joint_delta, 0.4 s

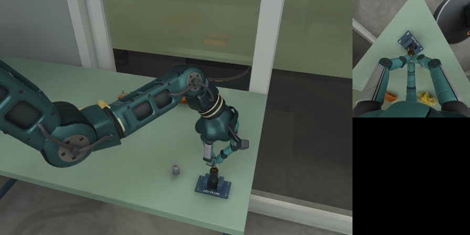R joints 29 22 75 -25 -65 -139, 483 -267 112, 0 0 -100, -42 91 0, 1, tips 0 -9 151, 7 4 152, -8 4 152. Torso joints 833. Base. Camera -79 -429 708, 71 33 -62, 41 -91 -3

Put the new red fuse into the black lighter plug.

R500500488498511506499t500508496i490492494m510492494 B500500500
